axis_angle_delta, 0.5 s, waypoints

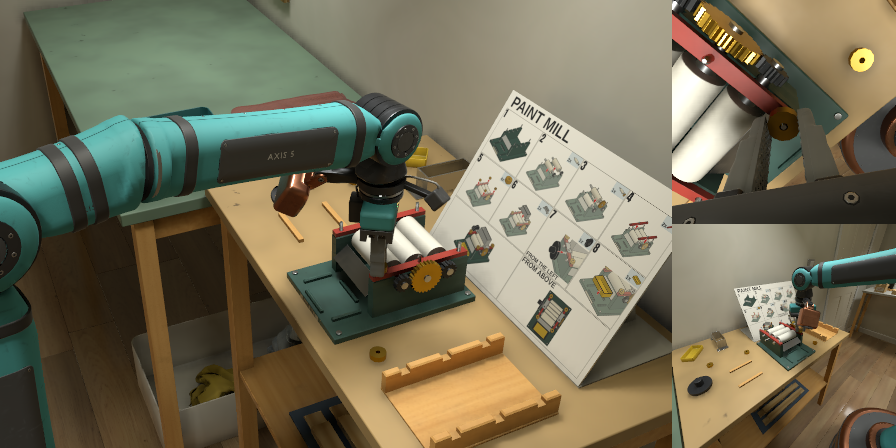R 582 236 111, 0 0 -100, -38 -93 0, 23. Camera 280 -737 844, 20 81 -55, 97 -23 1

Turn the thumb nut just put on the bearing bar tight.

position: 0.1 0.0 0.0; rotation: 0.00 0.00 -1.00 40.4; gripper: 0.1
